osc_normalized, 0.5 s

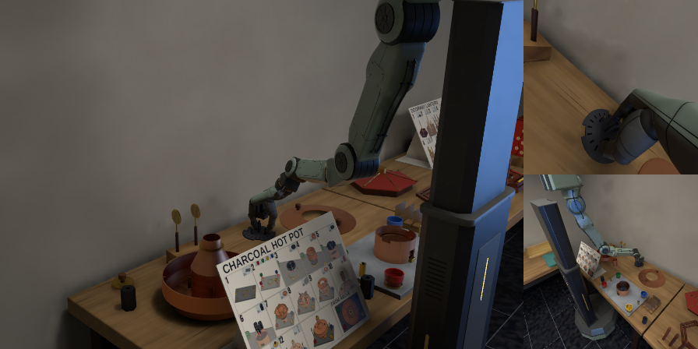R 625 -155 29, 0 0 -100, 99 11 0, 15, tips 20 32 148, 21 81 150, 8 52 87, -13 48 77. Base. Camera -568 1226 872, 62 -71 -34, -75 -66 2

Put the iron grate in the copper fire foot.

[-0.013, -0.008, 0.113, 0.000, 0.000, 0.000, 1.00, 0.000, 0.010, -0.002, 0.007, -0.011, -0.003, 0.001, 0.001, -0.037, 0.000, 0.007, -0.030, 0.000, 0.000, 0.000]
